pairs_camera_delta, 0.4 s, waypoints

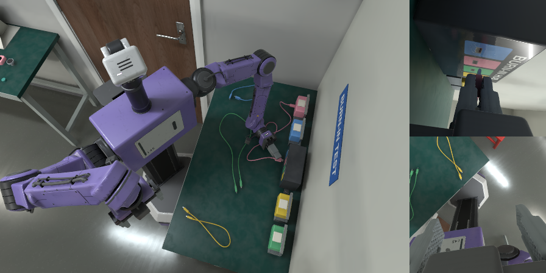R -159 182 755, 5 43 90, -76 60 -25, 94. L 342 96 1395, 45 80 -40, -5 -43 -90, 8. Base. Camera 1381, -5 -43 -90

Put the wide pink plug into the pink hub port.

R: position x=+0 y=+0 z=+0 | L: position x=+16 y=+6 z=+4 rotation rx=+0.1 ry=-0.4 rz=-0.6 grip=-8 | base forward=+0 left=+0 turn_left=+0.0
